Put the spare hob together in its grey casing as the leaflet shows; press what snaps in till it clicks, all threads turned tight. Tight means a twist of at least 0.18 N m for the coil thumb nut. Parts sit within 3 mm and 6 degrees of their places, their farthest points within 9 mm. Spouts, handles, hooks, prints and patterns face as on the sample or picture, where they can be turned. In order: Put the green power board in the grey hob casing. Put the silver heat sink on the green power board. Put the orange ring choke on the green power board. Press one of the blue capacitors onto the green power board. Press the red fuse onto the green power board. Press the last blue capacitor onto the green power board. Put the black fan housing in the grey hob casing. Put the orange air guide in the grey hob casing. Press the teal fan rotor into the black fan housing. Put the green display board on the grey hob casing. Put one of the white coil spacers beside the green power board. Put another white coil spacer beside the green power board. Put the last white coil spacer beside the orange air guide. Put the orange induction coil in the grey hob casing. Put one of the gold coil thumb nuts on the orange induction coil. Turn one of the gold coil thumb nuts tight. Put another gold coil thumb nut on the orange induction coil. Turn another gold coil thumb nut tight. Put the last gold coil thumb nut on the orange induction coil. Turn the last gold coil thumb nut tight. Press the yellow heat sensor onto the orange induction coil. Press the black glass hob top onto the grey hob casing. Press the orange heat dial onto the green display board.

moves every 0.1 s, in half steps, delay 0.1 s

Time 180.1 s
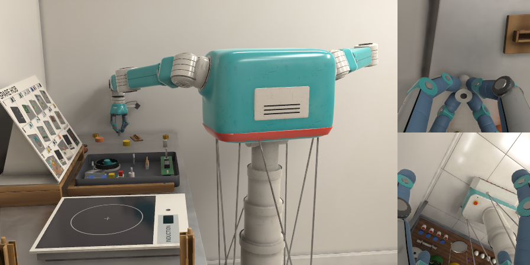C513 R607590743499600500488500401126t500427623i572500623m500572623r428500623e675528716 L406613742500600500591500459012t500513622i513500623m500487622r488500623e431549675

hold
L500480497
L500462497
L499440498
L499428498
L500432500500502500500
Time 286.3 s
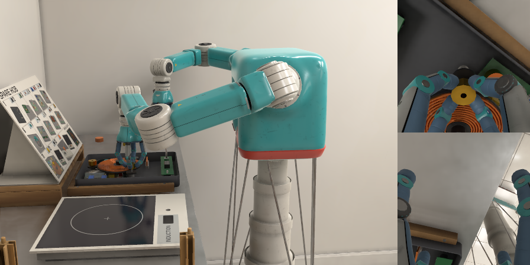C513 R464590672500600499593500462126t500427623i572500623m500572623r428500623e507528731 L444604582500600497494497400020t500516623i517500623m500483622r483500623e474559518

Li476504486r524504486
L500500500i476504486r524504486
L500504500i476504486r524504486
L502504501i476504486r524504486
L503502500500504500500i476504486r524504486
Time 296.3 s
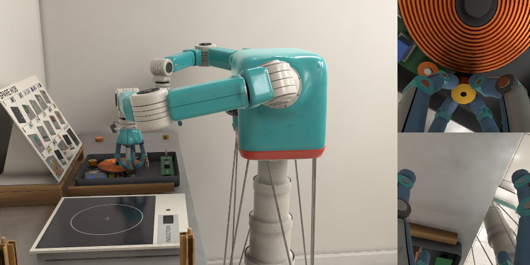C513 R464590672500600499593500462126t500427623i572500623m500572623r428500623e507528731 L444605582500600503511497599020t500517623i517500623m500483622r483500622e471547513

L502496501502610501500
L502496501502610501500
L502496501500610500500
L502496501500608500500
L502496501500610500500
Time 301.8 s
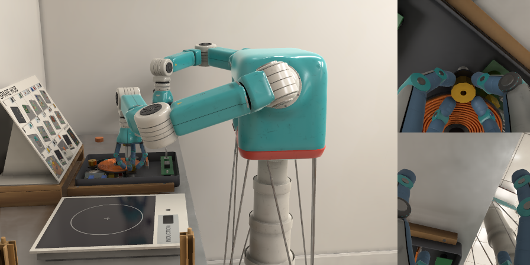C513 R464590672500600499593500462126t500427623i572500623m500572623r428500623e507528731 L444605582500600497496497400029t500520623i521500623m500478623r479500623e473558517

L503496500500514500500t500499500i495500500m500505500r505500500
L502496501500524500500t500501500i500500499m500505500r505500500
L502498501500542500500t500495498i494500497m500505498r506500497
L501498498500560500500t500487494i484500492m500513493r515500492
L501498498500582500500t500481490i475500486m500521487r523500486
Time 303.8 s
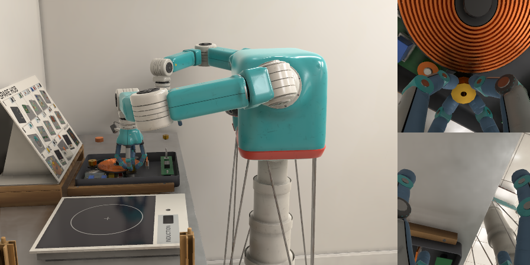C513 R464590672500600499593500462126t500427623i572500623m500572623r428500623e507528731 L444605581500600503512497599020t500517623i517500622m500483622r483500623e471547513

L502496501500610500500
L502496501500610500500
L502496501500612500500
L502496501500610500500
L502496501501610498500
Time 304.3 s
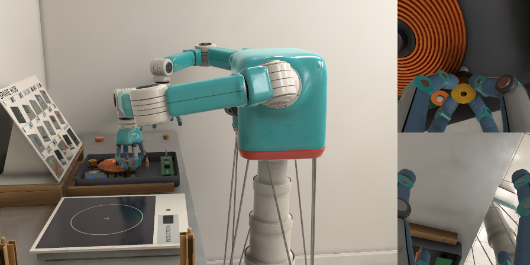C513 R464590672500600499593500462126t500427623i572500623m500572623r428500623e507528731 L444605581502600501591498542020t500517623i517500622m500483622r483500622e470544515

L502496501501610498500
L502496501502610501500
L502496501502612501500
L502496501500612500500i476501486r524501485
L503498500500602500500i476501486r524501485
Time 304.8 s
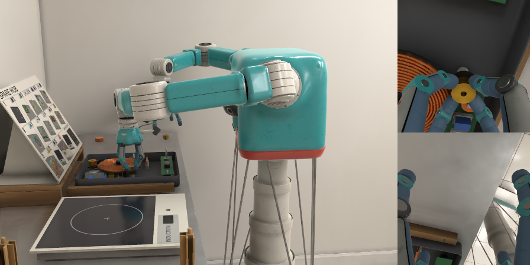C513 R464590672500600499593500462126t500427623i572500623m500572623r428500623e507528731 L444605582502600499584497445020t500517623i517500622m500483622r484500622e470542516

L503496500500564500500i476501486r523501485
L503496500500524500500i476501486m501523486r523501485
Li476502486m501523486r523501486
Li476502486m501523486r523502486
Lt500487493i481501490m501518490r518501490
L503496500500498500500t500495498i493500497m500506497r507500497
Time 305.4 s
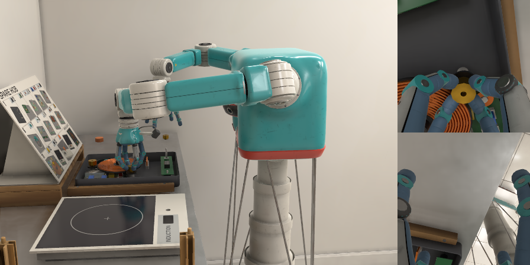C513 R464590672500600499593500462126t500427623i572500623m500572623r428500623e507528731 L444605582502600498557497418020t500517623i517500622m500483622r484500622e470541517

L503496500500496500500t500501500i501500500m500499500r499500500
L503498500500492500500t500502500i502500500m500498500r498500500
L503498500500484500500t500503500i503500500m500497500r497500500
L503498500500468500500t500504500i504500500m500497500r497500500
L502496501500450500500t500506500i505500500m500494500r494500500
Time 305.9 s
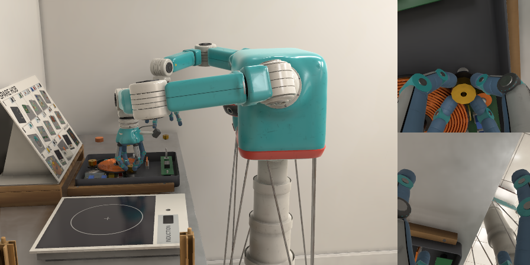C513 R464590672500600499593500462126t500427623i572500623m500572623r428500623e507528731 L444605582502600498564497423027t500520623i520500623m500480623r480500623e470541517

L500496500499422502500i505500500
L500498500499400502500
L501498498500390500500e503516492
L503498500500390500500
L503498500500390500500
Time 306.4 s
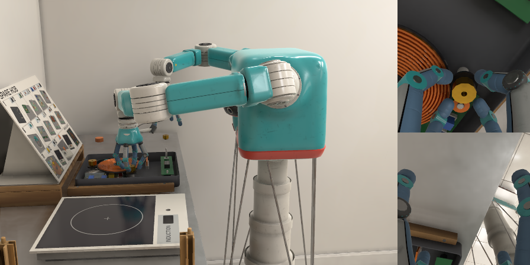C513 R464590672500600499593500462126t500427623i572500623m500572623r428500623e507528731 L444605582503600500600497495037t500525623i525500623m500475623r475500623e470543516

L503496500500388500500
L501496498500386500500
L501496498500388500500
L500498500500390500500
L502498501498388499500
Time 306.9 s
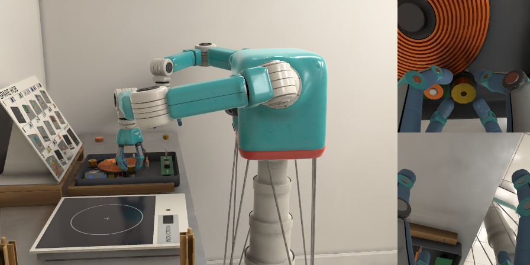C513 R464590672500600499593500462126t500427623i572500623m500572623r428500623e507528731 L444605582501600503556497583037t500525623i526500623m500474623r475500623e471546514

L503498500498388499500
L503496500500388500500
L503496500500388500500
L500496500500388500500
L502498501500388500500
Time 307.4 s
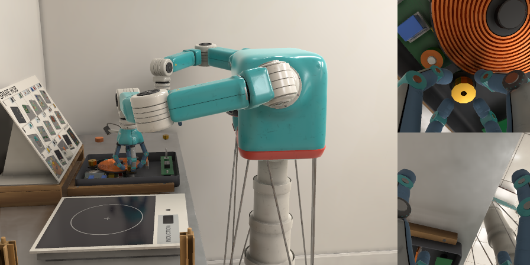C513 R464590672500600499593500462126t500427623i572500623m500572623r428500623e507528731 L444605582499600503457497590037t500525623i526500623m500474623r475500623e471548513

L502498501500388500500
L503498500498388499500
L503496500498388499500
L502496501499388502500
L502496501499388502500
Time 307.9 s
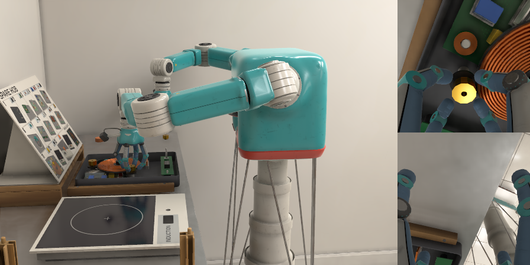C513 R464590672500600499593500462126t500427623i572500623m500572623r428500623e507528731 L444605581498600500400497510037t500525623i526500623m500474623r475500623e472550514

L502498501500388500500
L500498500500388500500e504524511
L500498500500388500500
L503498500500388500500
L503496500500388500500
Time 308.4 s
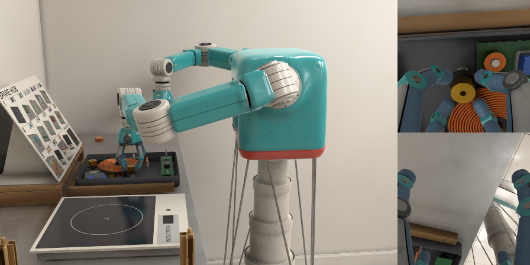C513 R464590672500600499593500462126t500427623i572500623m500572623r428500623e507528731 L444605582498600498441497420037t500525623i526500623m500474623r475500623e473555516

L502496501500394500500
L500498500500432500500
L500498500500476500500
hold
hold
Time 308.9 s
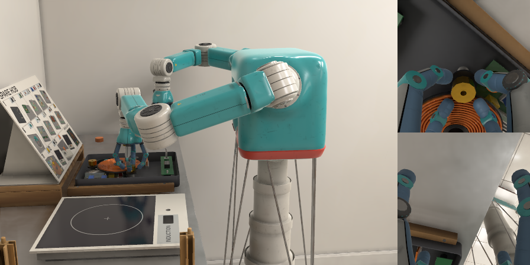C513 R464590672500600499593500462126t500427623i572500623m500572623r428500623e507528731 L444605582500600497498497400037t500525623i526500623m500474623r475500623e473558517

L503496500500502500500t500495500i496500500m500504500r504500500
L503496500500504500500
L501496498500508500500t500495500i496500500r504500500
L501498498500510500500t500495500i496500500m500504500r505500500
L502498501500514500500t500495500i496500500m500504500
L502498501500524500500t500495500i496500500m500504500r505500500
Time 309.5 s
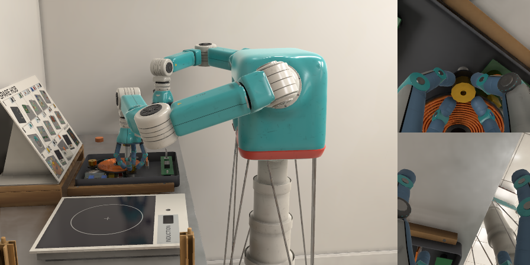C513 R464590672500600499593500462126t500427623i572500623m500572623r428500623e507528731 L444605581500600497493497400027t500519623i521500623m500478623r479500623e473558517

L502498501500542500500t500500499i495500500m500504500r505500500
L502498501500560500500t500498499i499500500m500501500r501500500
L502498501500582500500t500491496i490500495m500510496r510500495
L503498500502600501500t500484492i480500489m500519490r519500489
L503498500502608501500t500480489i475500484m500524485r525500484
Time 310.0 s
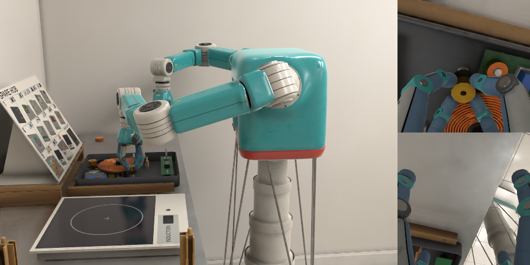C513 R464590672500600499593500462126t500427623i572500623m500572623r428500623e507528731 L444605582499600497449497414023t500518623i519500623m500481623r482500623e473556517

L503496500500608500500t500481490i476500486
L503496500500608500500t500482490m500523486r523500486
L503496500500610500500
L503496500500610500500
L503496500500608500500
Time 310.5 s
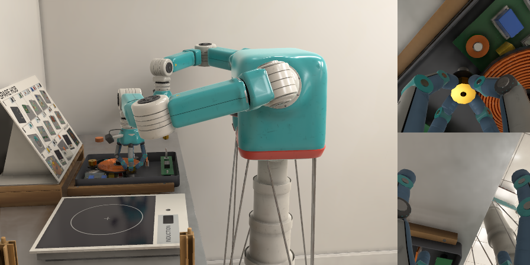C513 R464590672500600499593500462126t500427623i572500623m500572623r428500623e507528731 L444605582497600500400497497020t500517623i517500622m500483622r483500622e472551515

L501496498502610501500
L501496498502610501500
L501496498500610500500
L501496498500610500500
L501496498500608500500
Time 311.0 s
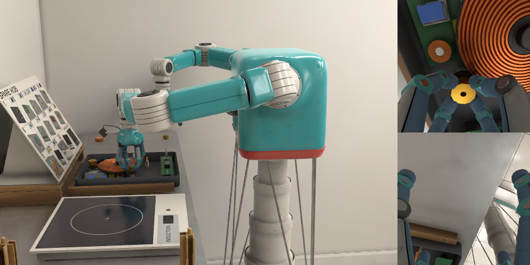C513 R464590672500600499593500462126t500427623i572500623m500572623r428500623e507528731 L444605582499600502445497583020t500516623i517500622m500483622r483500622e471548513

L500496500500610500500
L500496500502610501500
L500496500502608501500
L500496500500610500500
L500496500500610500500
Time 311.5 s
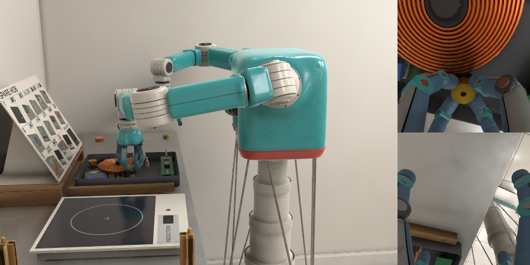C513 R464590672500600499593500462126t500427623i572500623m500572623r428500623e507528731 L444605582501600503541497591020t500517623i517500622m500483622r483500622e471545514

L500496500502610501500
L500496500502610501500
L502496501500610500500
L502496501500610500500
L502496501500612500500
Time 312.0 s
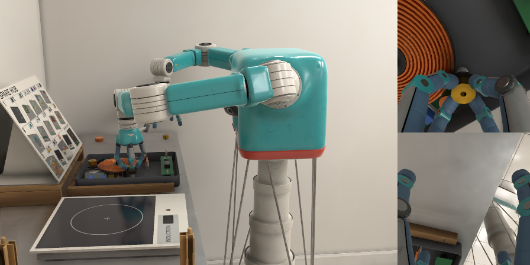C513 R464590672500600499593500462126t500427623i572500623m500572623r428500623e507528731 L444605582503600500599497514020t500517623i517500622m500483622r483500622e470543515

L502496501502610501500
L502498501502610501500
L502498501500602500500
L502496501500566500500
hold
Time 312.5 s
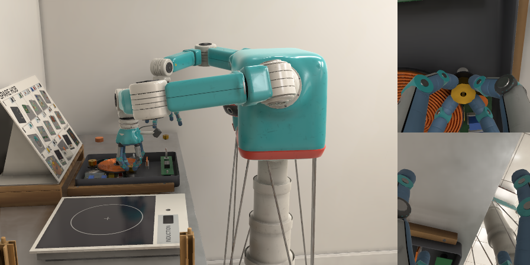C513 R464590672500600499593500462126t500427623i572500623m500572623r428500623e507528731 L444605581502600498566497425020t500517623i517500622m500483622r483500622e470541517

L502496501500504500500
hold
Lt500486493i482501491m500518490r518501490
L502496501500498500500t500495498i494500497m500506497r507500497
L502496501500496500500t500501500i501500500m500499500r499500500
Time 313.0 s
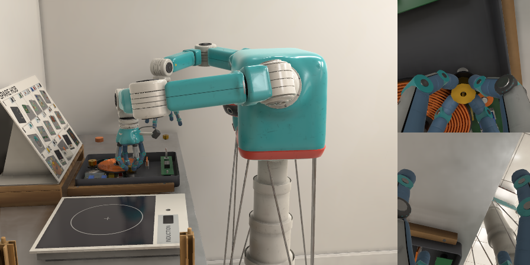C513 R464590672500600499593500462126t500427623i572500623m500572623r428500623e507528731 L444605582502600498557497418020t500517623i517500622m500483622r483500622e470541517

L502498501500492500500t500502500i502500500m500498500r498500500
L503498500500484500500t500503500i503500500m500497500r497500500
L503498500500468500500t500503500i504500500m500496500r496500500
L501498498500450500500t500506499i505500500m500495500r494500500e501512498
L501498498500422500500
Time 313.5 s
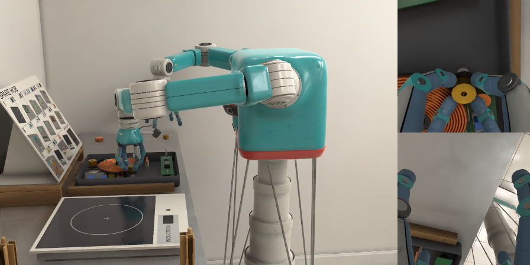C513 R464590672500600499593500462126t500427623i572500623m500572623r428500623e507528731 L444605582502600498568497427028t500521623i521500623m500479622r480500623e470541517

L503498500500400500500t500503500m500497501
L503496500500390500500i502500501
L500496500500388500500
L500496500500388500500m500499500
L501498498498388499500
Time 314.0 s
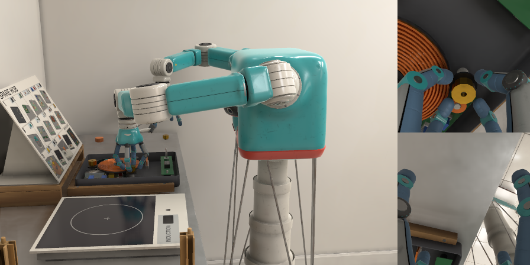C513 R464590672500600499593500462126t500427623i572500623m500572623r428500623e507528731 L444605582503600500600497505037t500525623i525500623m500475623r475500623e470544515

L503498500498388499500
L501498498499388502500
L501496498499390502500
L503496500500388500500
L502498501500388500500
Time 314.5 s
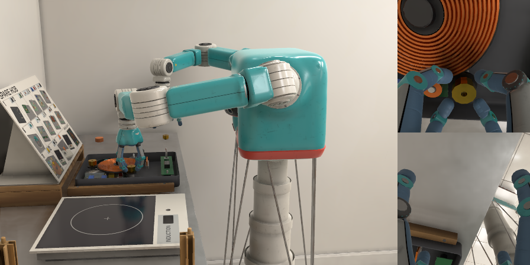C513 R464590672500600499593500462126t500427623i572500623m500572623r428500623e507528731 L444605581501600502547498588037t500525623i526500624m500474623r475500623e471546514

L502498501500388500500
L503498500500390500500
L503496500500390500500
L500496500500388500500
L502498501498388499500
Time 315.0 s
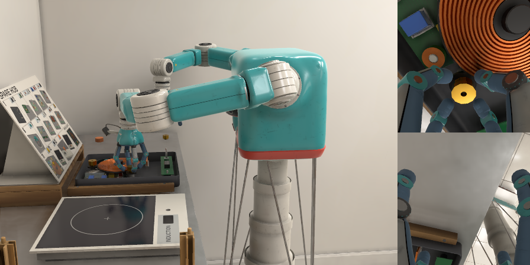C513 R464590672500600499593500462126t500427623i572500623m500572623r428500623e507528731 L444605581499600503449497586037t500525623i526500624m500474623r475500623e471548513

L503498500498390499500
L502496501500388500500e504520505
L502496501500390500500
L502498501500388500500
L503498500500388500500
